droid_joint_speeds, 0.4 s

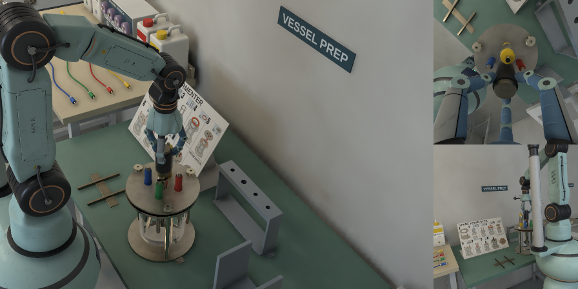R joints 1 -7 126 0 56 70, 319 -6 1124, -1 0 -100, 33 -94 0, 36, tips 0 -26 145, 21 13 146, -22 14 146. Torso joints 314. Base. Camera -193 -899 2036, 46 61 -65, 83 -55 8

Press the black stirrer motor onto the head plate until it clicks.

[0.00, 0.01, 0.01, 0.00, -0.02, 0.00, 0.76, 0.000, 0.000, 0.000, 0.000, 0.000, 0.000, -0.001, -0.002, -0.003, 0.000, 0.000, 0.000, 0.000]
